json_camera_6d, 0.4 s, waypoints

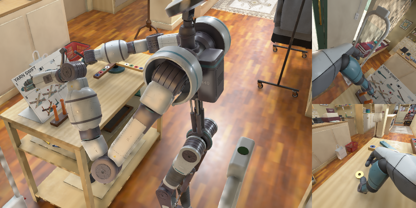R -538 -264 2229, -53 57 62, 22 -62 76, 28, tips 24 25 133, 25 91 135, 8 54 93. L -543 -113 1456, -40 1 91, 84 -39 37, 119, tips 21 14 152, 30 -130 154, 6 -130 154. Base. Camera 1182, 1 -80 -61
{"right": {"position": [-0.538, -0.264, 2.229], "rotation": [-0.816, -0.542, -0.200, 0.223, -0.616, 0.755], "gripper": 0.028, "thumb": [0.024, 0.025, 0.133], "index": [0.025, 0.091, 0.135], "middle": [0.008, 0.054, 0.093]}, "left": {"position": [-0.543, -0.113, 1.456], "rotation": [-0.364, -0.919, -0.152, 0.839, -0.395, 0.375], "gripper": 0.119, "thumb": [0.021, 0.014, 0.152], "index": [0.030, -0.130, 0.154], "middle": [0.006, -0.130, 0.154]}, "base": [0.000, 0.000, 0.000]}

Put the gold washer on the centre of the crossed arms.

{"right": {"position": [-0.546, -0.258, 2.238], "rotation": [-0.816, -0.540, -0.204, 0.220, -0.617, 0.756], "gripper": 0.028, "thumb": [0.025, 0.025, 0.133], "index": [0.025, 0.091, 0.134], "middle": [0.008, 0.054, 0.093]}, "left": {"position": [-0.543, -0.113, 1.456], "rotation": [-0.364, -0.919, -0.152, 0.839, -0.395, 0.375], "gripper": 0.119, "thumb": [0.021, 0.013, 0.152], "index": [0.030, -0.130, 0.154], "middle": [0.006, -0.130, 0.154]}, "base": [0.000, 0.000, 0.000]}
